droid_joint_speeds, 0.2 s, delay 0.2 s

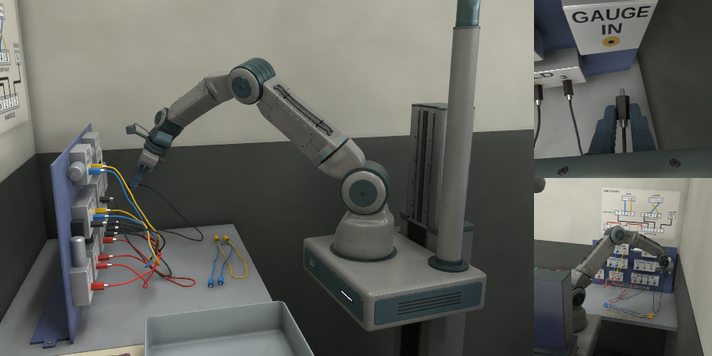R joints 34 44 -23 77 47 39 -69, 574 -506 191, 49 -24 -84, -21 -97 16, 14. Torso joints 521. Base. Camera 648 1034 555, -30 -92 -23, -95 31 -1

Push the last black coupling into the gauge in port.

[0.00, 0.03, 0.03, -0.06, 0.00, -0.01, -0.02, 1.00, 0.001, 0.000, 0.000, 0.00]
